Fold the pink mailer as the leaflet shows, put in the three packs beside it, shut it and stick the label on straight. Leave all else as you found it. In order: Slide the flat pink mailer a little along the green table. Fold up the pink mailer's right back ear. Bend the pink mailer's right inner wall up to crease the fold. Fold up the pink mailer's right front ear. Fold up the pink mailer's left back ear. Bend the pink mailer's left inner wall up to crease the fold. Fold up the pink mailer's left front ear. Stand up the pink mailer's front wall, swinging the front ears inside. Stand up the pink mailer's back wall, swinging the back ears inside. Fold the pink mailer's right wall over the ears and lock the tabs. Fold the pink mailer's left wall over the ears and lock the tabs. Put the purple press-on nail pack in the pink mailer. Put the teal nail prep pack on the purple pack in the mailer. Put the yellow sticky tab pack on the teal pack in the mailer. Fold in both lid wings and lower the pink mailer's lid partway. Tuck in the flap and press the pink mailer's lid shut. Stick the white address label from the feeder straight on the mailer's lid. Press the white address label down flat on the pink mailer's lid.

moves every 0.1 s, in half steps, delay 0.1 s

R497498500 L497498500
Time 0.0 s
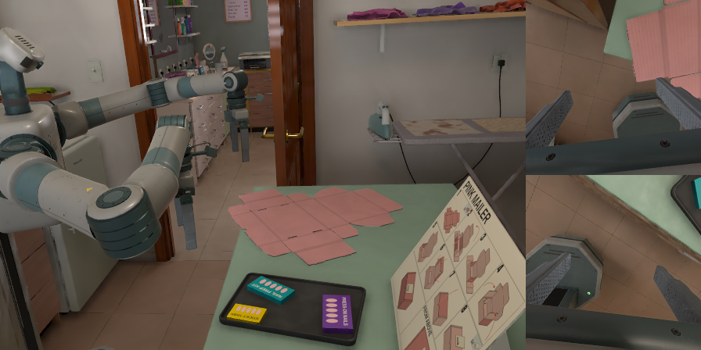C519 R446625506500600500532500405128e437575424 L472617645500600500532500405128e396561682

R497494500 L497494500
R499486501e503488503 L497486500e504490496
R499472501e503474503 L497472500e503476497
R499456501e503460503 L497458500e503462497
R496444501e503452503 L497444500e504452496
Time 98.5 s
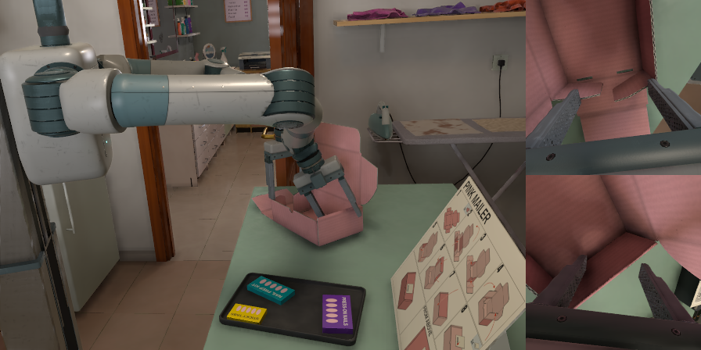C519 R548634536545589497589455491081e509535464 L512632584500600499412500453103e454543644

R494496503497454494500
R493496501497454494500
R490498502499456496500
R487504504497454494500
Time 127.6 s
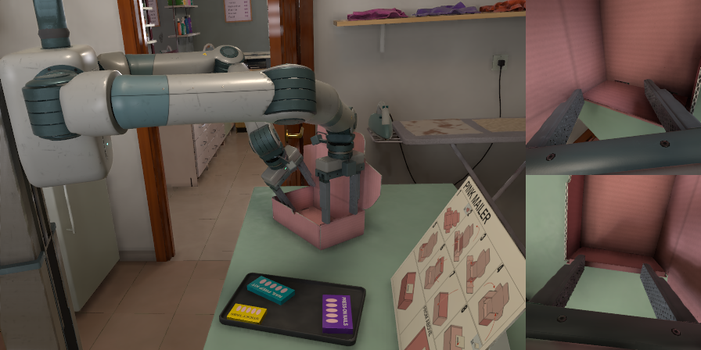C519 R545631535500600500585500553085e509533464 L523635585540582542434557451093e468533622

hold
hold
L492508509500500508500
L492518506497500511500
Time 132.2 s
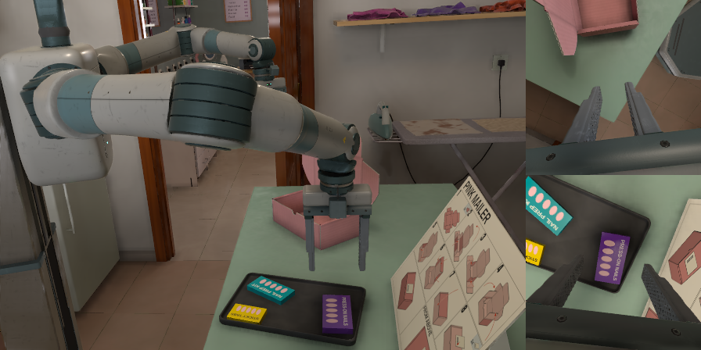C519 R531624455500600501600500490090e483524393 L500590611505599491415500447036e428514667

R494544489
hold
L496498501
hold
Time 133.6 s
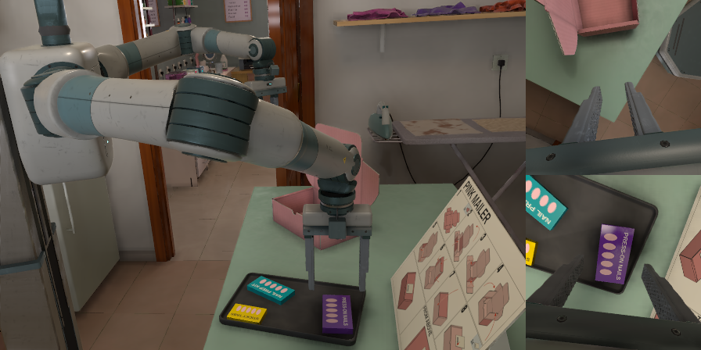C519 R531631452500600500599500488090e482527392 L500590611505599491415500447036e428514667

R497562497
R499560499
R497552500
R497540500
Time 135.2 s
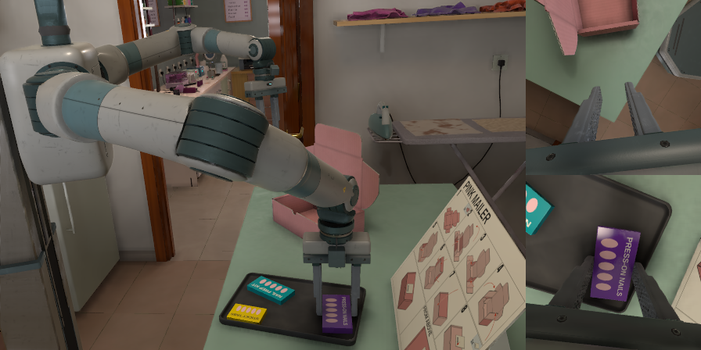C519 R530646452500600500599500488059e484534395 L500590611505599491415500447036e428514667

R499494499
R497478500500500500496e503488503
R497454500500500500509e499478496
R497424500e491464489 Le506502497
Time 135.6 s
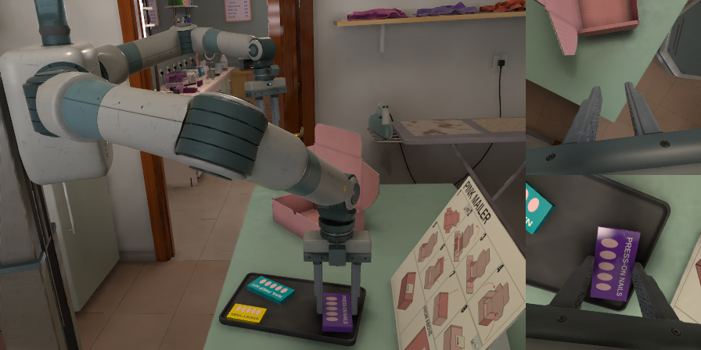C519 R531644452500600500599500488058e484533394 L500590611505599491415500447036e428514667

R496400504e489458489
R496386521500496500500 Le506504497
R493390547499490501500e510454515
R495414582499484501500
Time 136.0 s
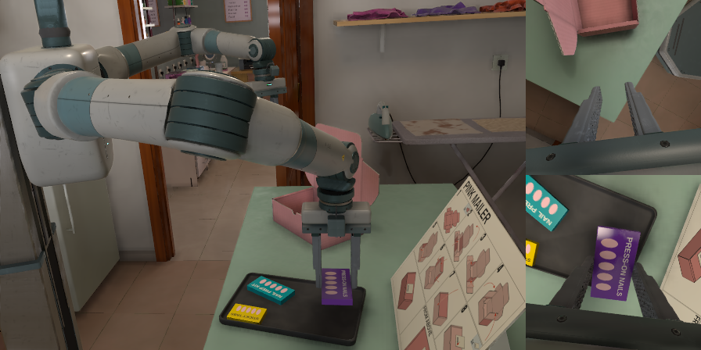C519 R530627453500600501599500489059e482526392 L500590611505599491415500447036e428515667

R494450612499480501500
R495476630500478500500
R494490637500476500500e566494601
R493496636500476500500e562492606
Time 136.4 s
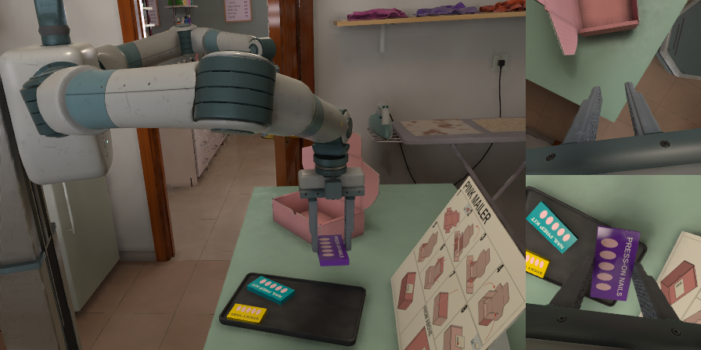C519 R530618473500600500600500501059e489521401 L500590611505599491415500447036e428514667

R491498634501476499500e559498614
R491498634501476499500e552500613
R493498636501476499500e546502616
R493498636501476499500e542504623
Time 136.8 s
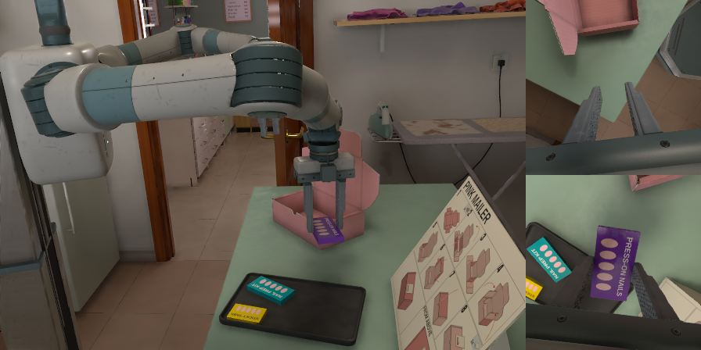C519 R530618497500600500599500516059e499520420 L500590611505599491415500447036e428514667

R494498637501476499500e536508626
R493498636503474500500e529510624
R493498636501476501500
R494498634501476499500
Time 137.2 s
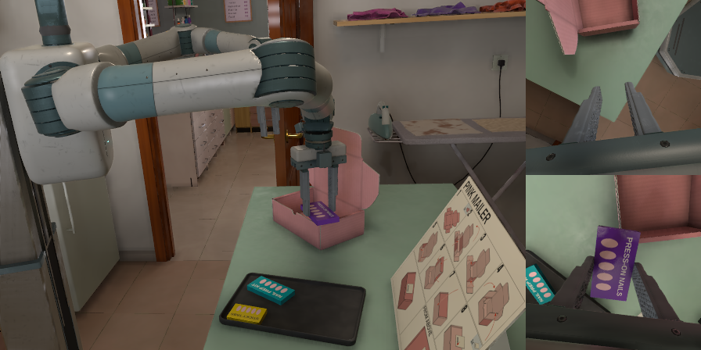C519 R529618521500600500595500531059e506520442 L500590611505599491415500447036e428514667

R494498634501476499500
R493500633501476499500e504520633
R493506630501476499500e497524629
R494530609501480499500e493534616 L497498497
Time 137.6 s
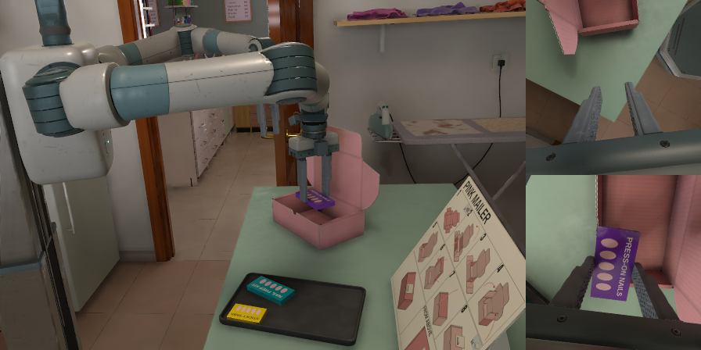C519 R529618545499600500589501545059e509523464 L500590611505599491415500447036e428514667

R495560579501486499500
R498586542501492499500
R499598516
R497596500
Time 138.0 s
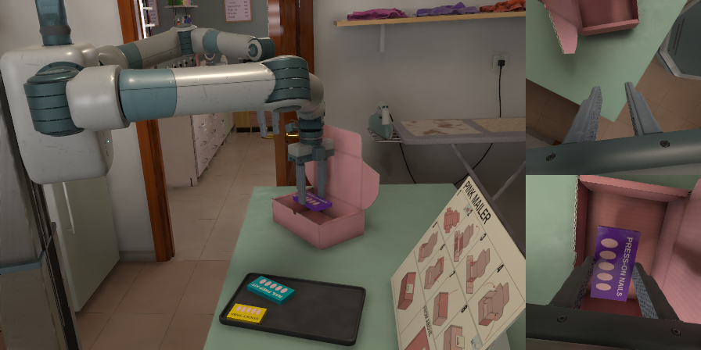C519 R528630559500600500585501552059e508530481 L500590611505599491415500447036e428514667

R499584496e493558518
R497564497e493544516
R499546499e494532517
R499526499
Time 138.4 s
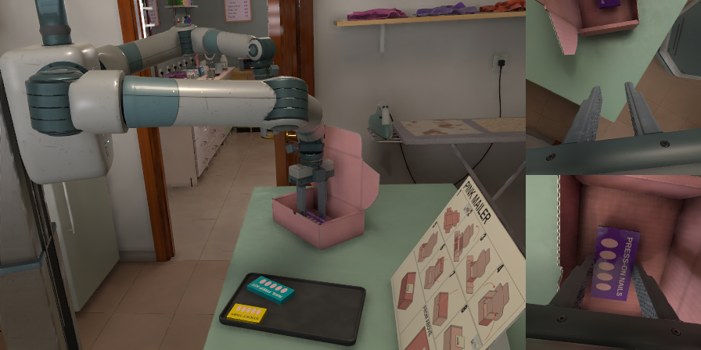C519 R528644559500600500585500552059e507541484 L500590611505599491415500447036e428514667

R500510497
hold
hold
hold
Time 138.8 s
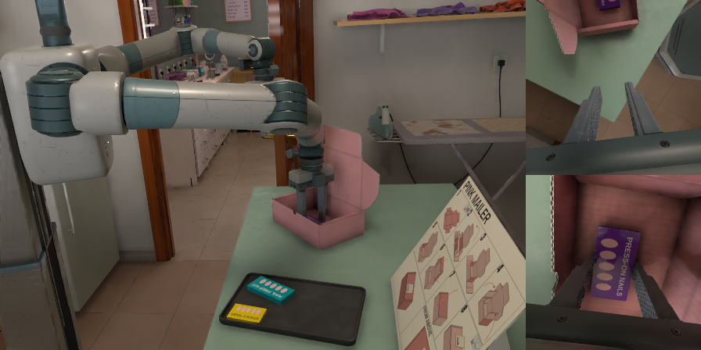C519 R528647559500600500585500552059e506543484 L500590611505599491415500447036e428514667

hold
hold
R499496496
R497496494
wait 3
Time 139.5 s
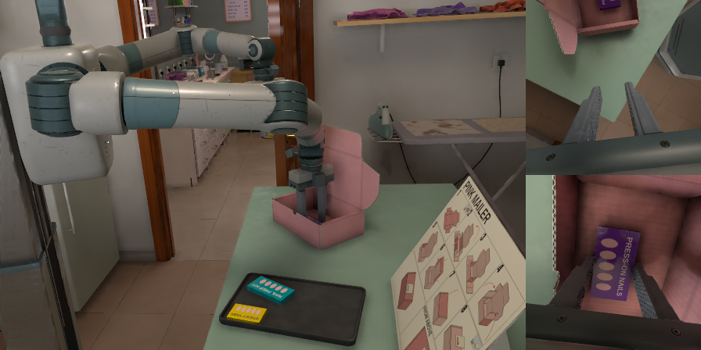C519 R528646559500600500585500552059e506542484 L500590611505599491415500447036e428514667

R499498499500500500510
hold
hold
hold
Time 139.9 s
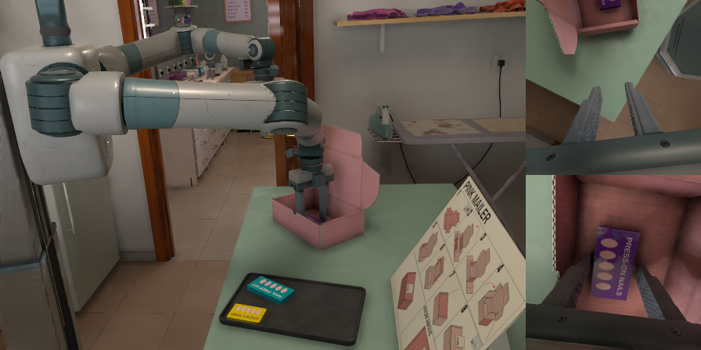C519 R528646559500600500585500552069e506542484 L500590611505599491415500447036e428514667

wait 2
R499494496
R499470496
R500442497500500500507
R499406499
R494384494e507430482
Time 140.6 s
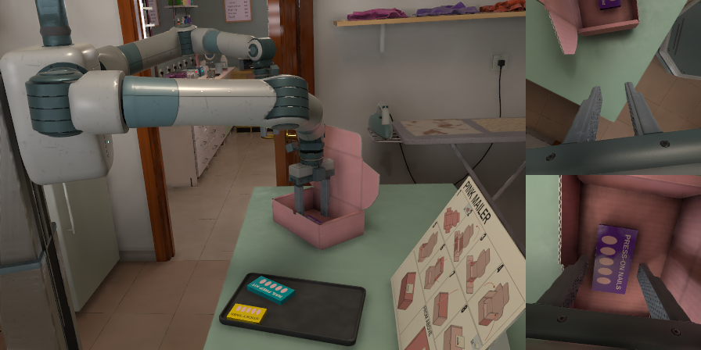C519 R528640559500600500585500552076e507540483 L500590611505599491415500447036e428514667

R488380472500496500500e507420459
R478396442500494500506
R465434410500490500500
R455466386501488501500
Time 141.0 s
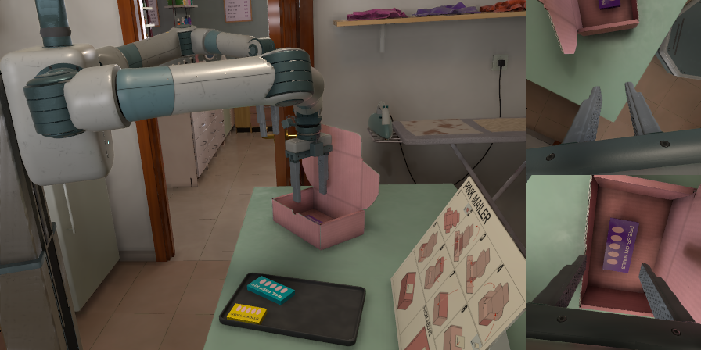C519 R526621553501600500584499554082e508526476 L500590611505599491415500447036e428515667

R451490370500488503500e500478380
R451496367499488501500
R449498369499486501500
R448500370499486501500
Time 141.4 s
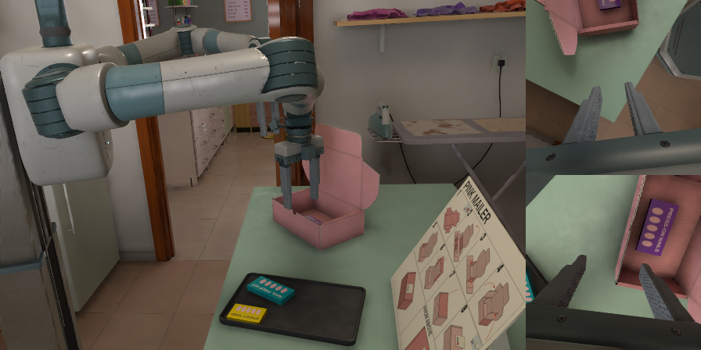C519 R518618531501600501580499560082e508520455 L500590611505599491415500447036e428514667

R448500368499486501500
R448498368499486501500e469494380
R448498368499486501500e462494379
R448498370499488501500e455496380
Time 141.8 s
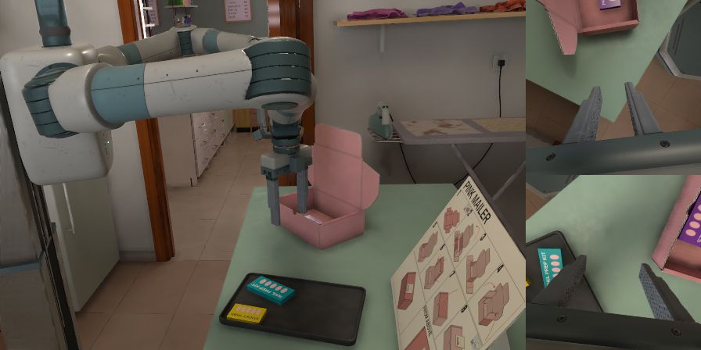C519 R509618509501600501574499567082e504519432 L500590611505599491415500447036e428514667

R448500370499488501500e447502377
R449504375499488501500e441506383
R455528386499488501500
R462554404500490500500
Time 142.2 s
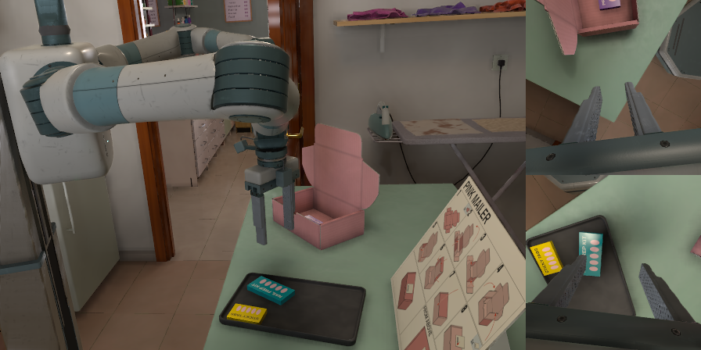C519 R500619486500600501569499573082e494519410 L500590611505599491415500447036e428514667

R473572437499494501500
R487570468
R494548492
hold
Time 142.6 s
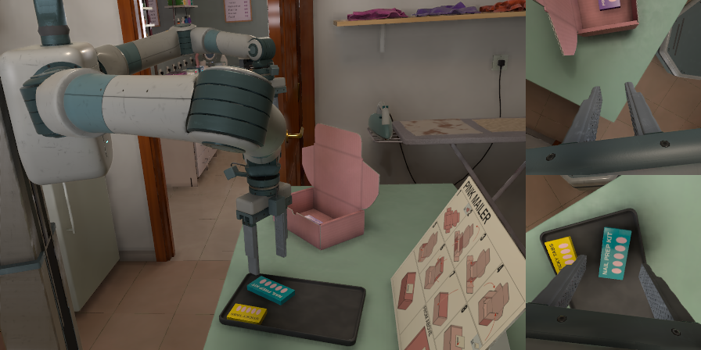C519 R496631475500600501566500575082e488526399 L500590611505599491415500447036e428514667

hold
R497498500
hold
hold
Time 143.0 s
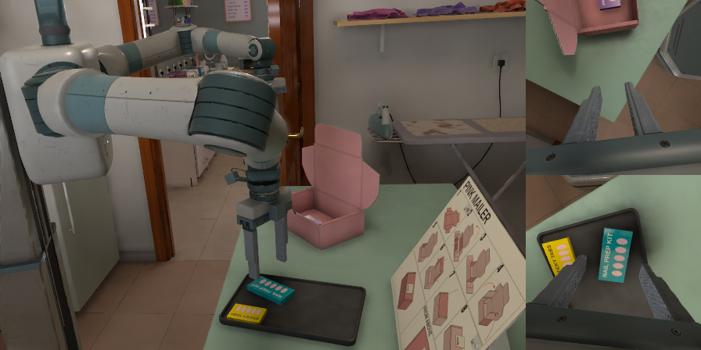C519 R496632476500600500566500575082e488527399 L500590611505599491415500447036e428514667

hold
hold
R499500501
hold
hold
R499498501
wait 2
R499522501500498500478
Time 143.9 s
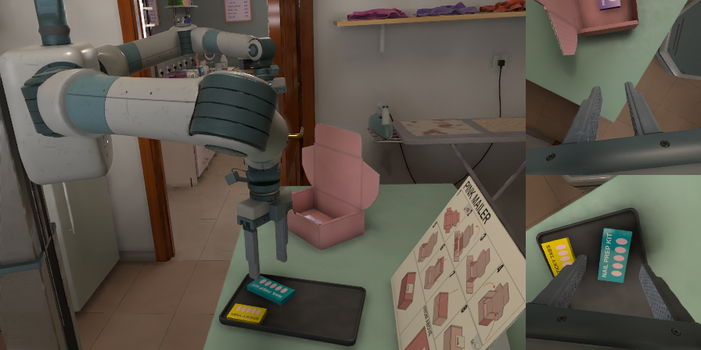C519 R496633476500600500566500575082e488528400 L500590611505599491415500447036e428514667

R500546500
R499562499
R500562497e504550507
R499552499e501548504
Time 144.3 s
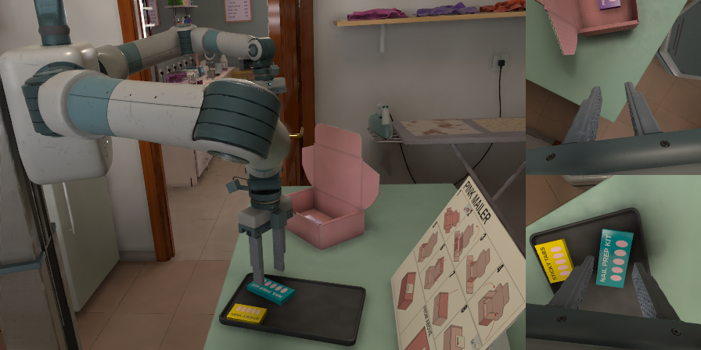C519 R496639476499600500565500576060e489531401 L500590611505599491415500447036e428514667

R497540500
R499524501
hold
hold
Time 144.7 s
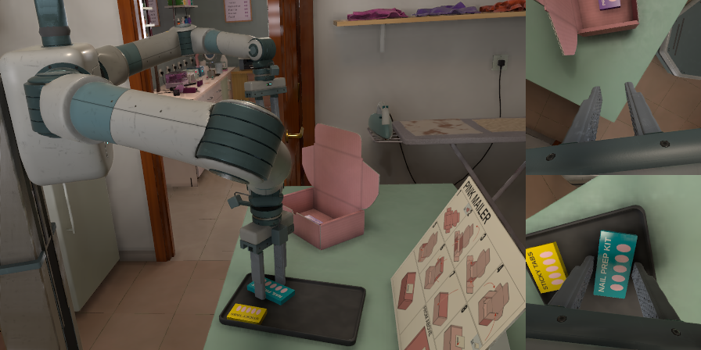C519 R496647476499600500565500576060e490538402 L500590611505599491415500447036e428514667

hold
hold
R499498499501500499497
R497498500501500499496
R497498500
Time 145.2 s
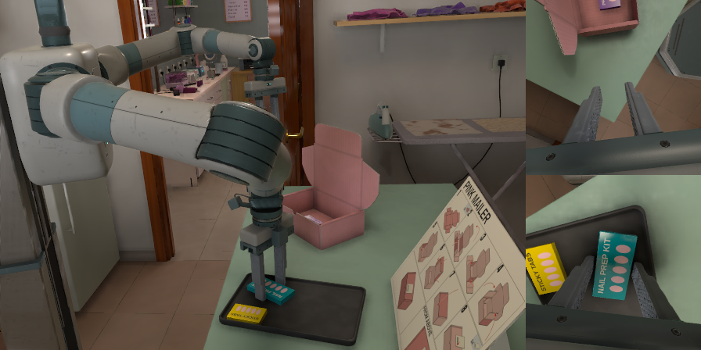C519 R496648476500600500565500576057e490538402 L500590611505599491415500447036e428514667

R497498500499500499497
hold
R497498500500500500497
hold
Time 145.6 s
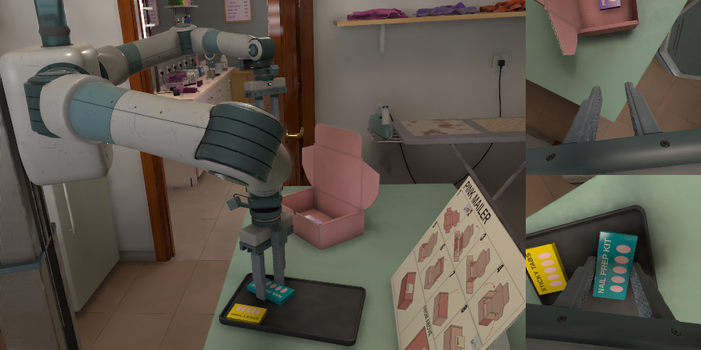C519 R496647476500600500565500576053e490538402 L500590611505599491415500447036e428514667

hold
R499488499
R499470499
R500442500
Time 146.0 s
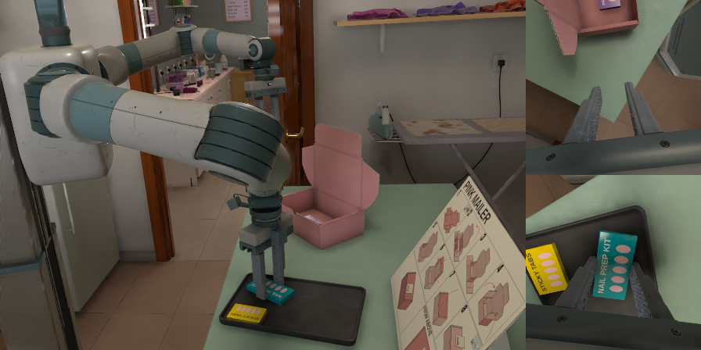C519 R496647476500600501565500576050e489538401 L500590611505599491415500447036e428514667

R497416500
R501396507
R504384518500502500500e500438503
R513394544499504501500
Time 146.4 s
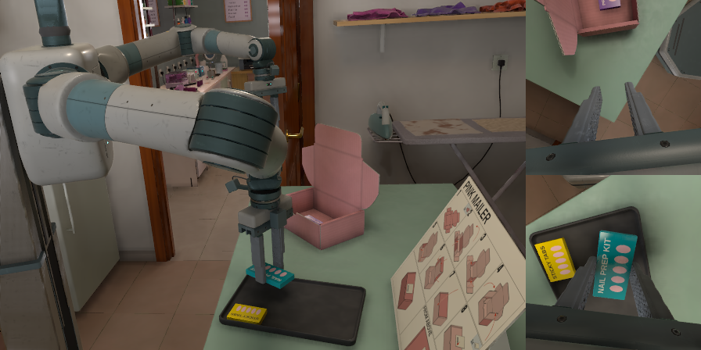C519 R496634476500600501566499576050e487532398 L500590611505599491415500447036e428514667

R526418573499508501500
R535452602499510501500
R541476616500512500500
R541492621500512500500
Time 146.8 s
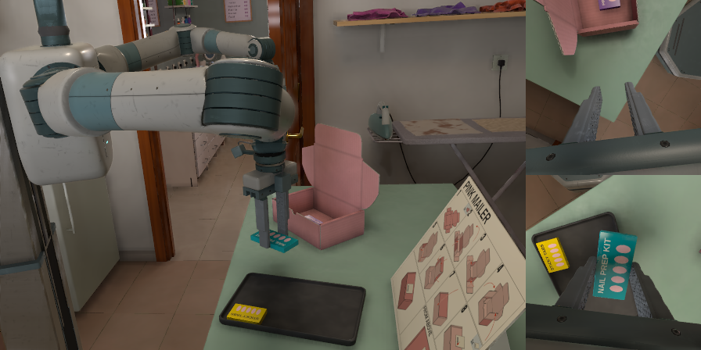C519 R501619487500600500569500573050e493523407 L500590611505599491415500447036e428514667

R541496621500512500500e553498625
R543498621501512499500e546498627
R543498621501512499500
R543498621501512499500
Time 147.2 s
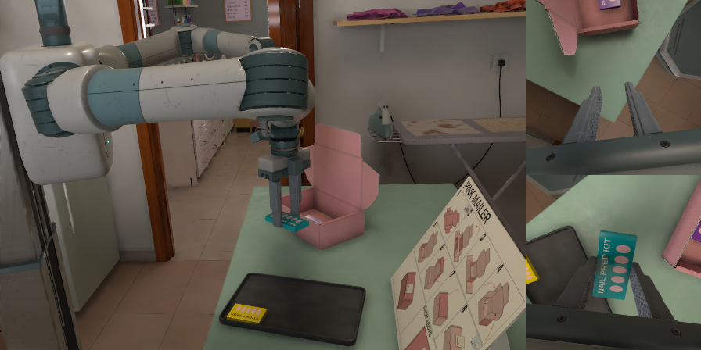C519 R509618508499600500574501568050e503522428 L500590611505599491415500447036e428514667

R542498623501512499500
R543498621501514499500
R543498621501514499500
R543500618501512499500e505512623
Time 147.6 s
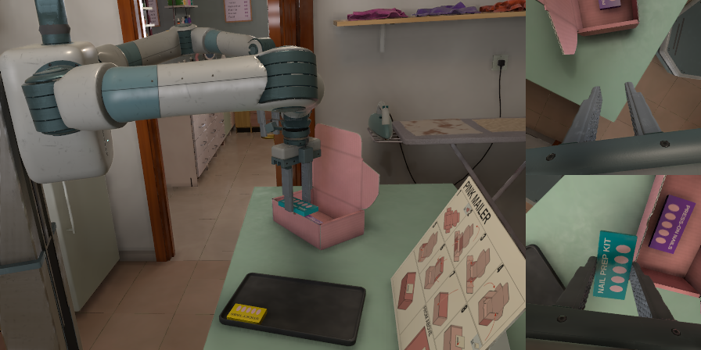C519 R517618530499600500579501562050e508524450 L500590611505599491415500447036e428514667

R543500621501512499500
R539514609501512499500
R533540589503510497500
R520570556
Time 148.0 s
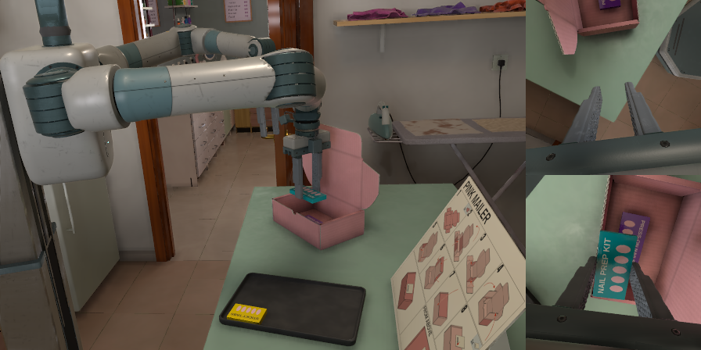C519 R525619551499600500583501555050e509527471 L500590611505599491415500447036e428514667

R512590525
R503594506e493562527
R500586497
R500568497
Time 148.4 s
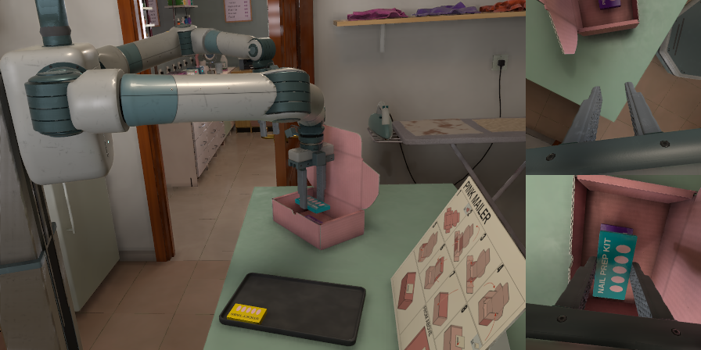C519 R528633559500600500585500553050e507537481 L500590611505599491415500447036e428514667

R499552496
R497534497
R497516497
hold
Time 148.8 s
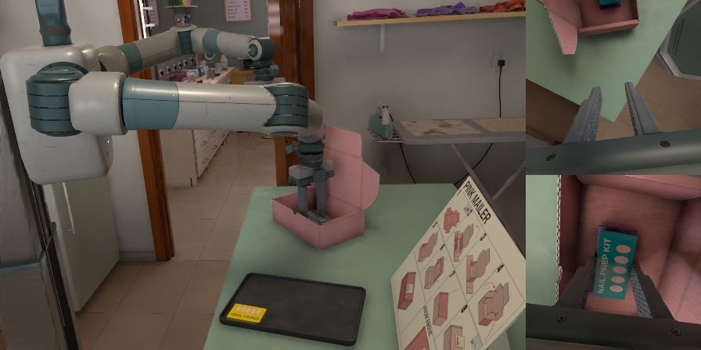C519 R528644559500600500585500553050e507544482 L500590611505599491415500447036e428514667

hold
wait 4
R499498496
hold
hold
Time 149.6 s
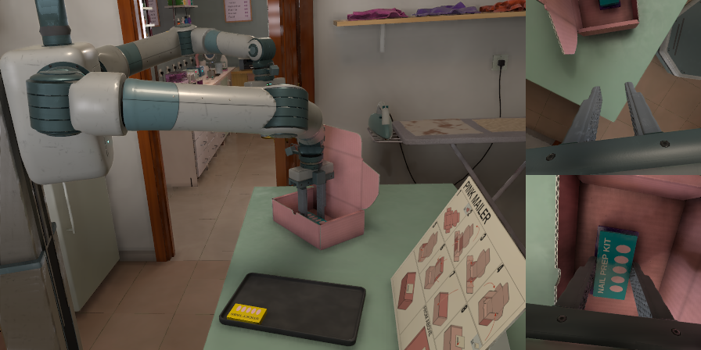C519 R528645559500600501585499553050e507544482 L500590611505599491415500447036e428514667

hold
R499496499500500500510
hold
hold
R497498497
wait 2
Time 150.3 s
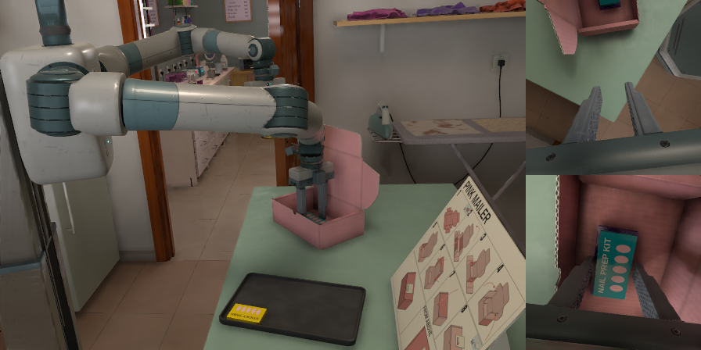C519 R528645559500600501585500553060e507544482 L500590611505599491415500447036e428514667

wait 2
R499494499
R499472499
R500442497500500500507
R499408496e507444496
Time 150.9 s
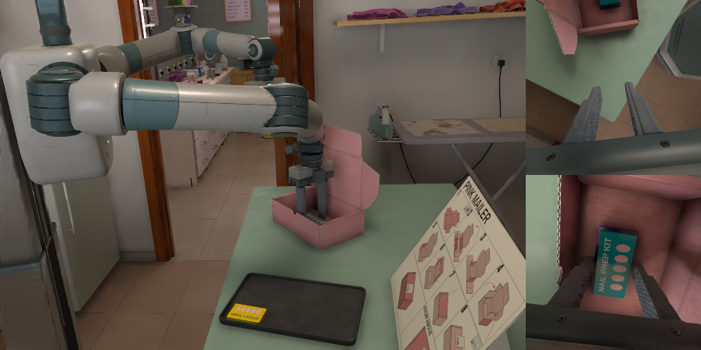C519 R528642559500600501585499553063e507544482 L500590611505599491415500447036e428514667

R496386490e507428482
R484388468500496500500e508426460 Le506502497
R473406437500490500508
R461442406499484501500
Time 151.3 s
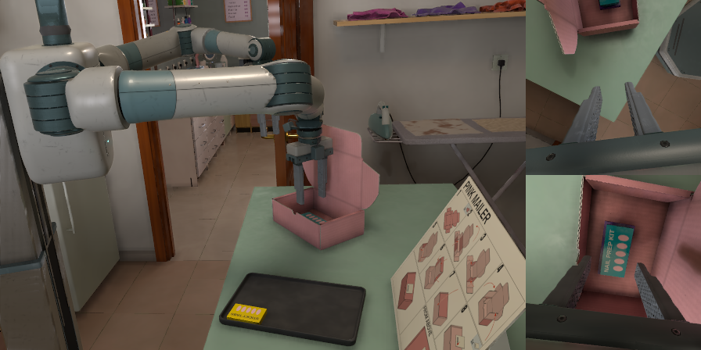C519 R527624556501600501584499554075e508532478 L500590611505599491415500447036e428514667

R452472386499478501500
R447492375499476501500
R447498372499476501500e493486378
R447498372499478501500e488486384
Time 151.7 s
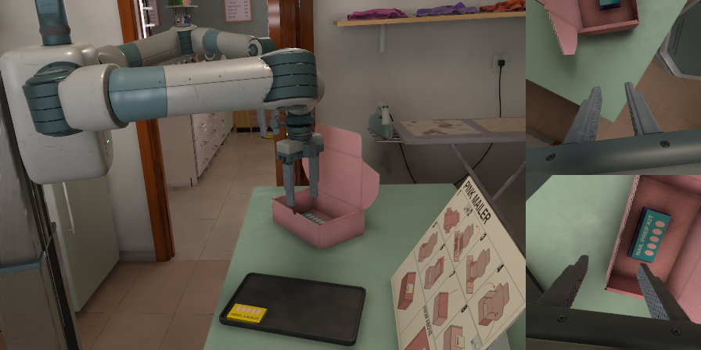C519 R519619537501600500576499565075e509525459 L500590611505599491415500447036e428514667

R445498373499478501500e482488384
R444500372499476501500e475494377
R445498373499476501500e469496383
R445500373499476501500e462498379
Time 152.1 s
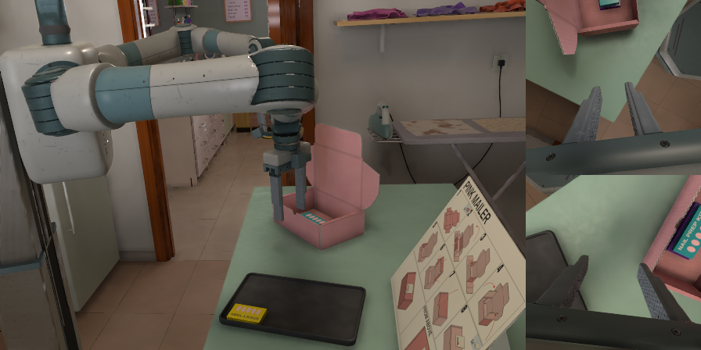C519 R510618515501600500566499575075e506522437 L500590611505599491415500447036e428514667

R445498373499476501500e455500383
R445498373499478501500e447502377
R444498375499478501500e440502382
R445498376499478501500
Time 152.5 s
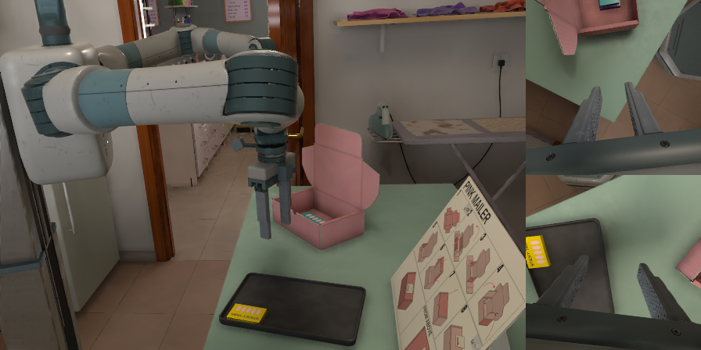C519 R500618493501600501555499583075e497522415 L500590611505599491415500447036e428514667

R445498376499476501500
R447498375499476501500
R447502377500478500500
R449524386500480500500
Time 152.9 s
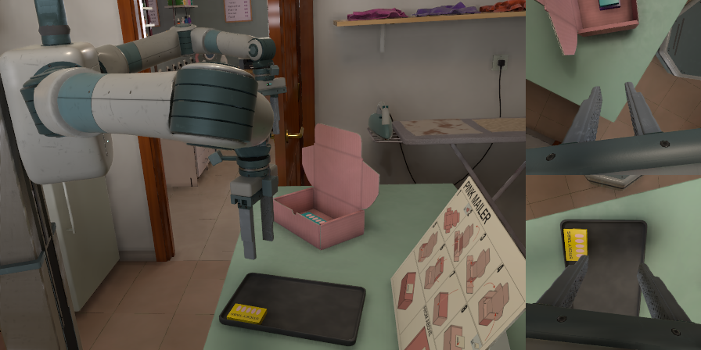C519 R491618471500600501543499591075e483523393 L500590611505599491415500447036e428514667

R455546400499482501500
R468562432499488501500
R484564465
R494544489e500526500 Le506502497
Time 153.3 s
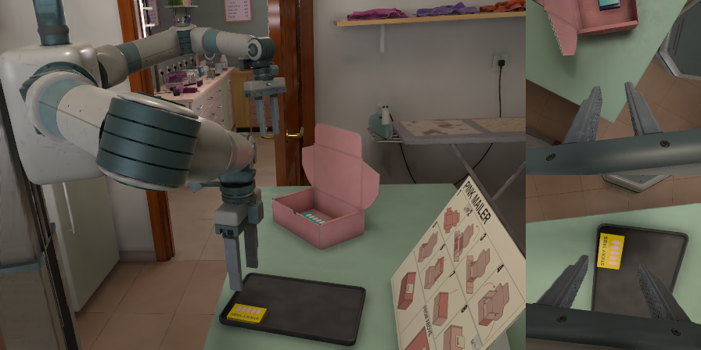C519 R483626455500600501533499594075e466529377 L500590610505599491415500447036e428514667

R499522499499498499500
hold
R496498501
hold
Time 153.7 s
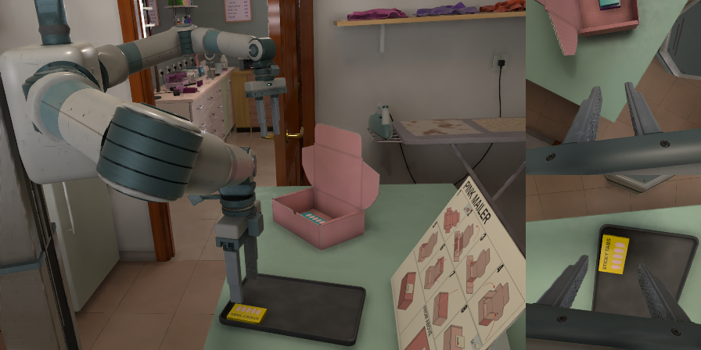C519 R483631454500600500532500595075e465532377 L500590611505599491415500447036e428514667

R497502500500502500479
R499522499
R499544499
R499558499
